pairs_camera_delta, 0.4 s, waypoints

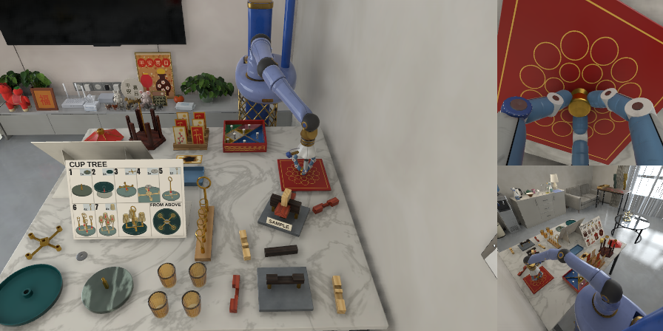R 249 19 1519, -1 77 63, 6 -63 77, 19, tips 0 -19 145, 15 9 145, -14 8 145. Base. Camera 1027, 0 -77 -64

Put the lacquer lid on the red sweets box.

position x=+0 y=-5 z=-4 grip=-15 thumb thumb_x=+0 thumb_y=+12 thumb_z=-6 index index_x=-14 index_y=-10 index_z=-9 middle middle_x=+13 middle_y=-8 middle_z=-8 | base forward=+0 left=+0 turn_left=+0.0
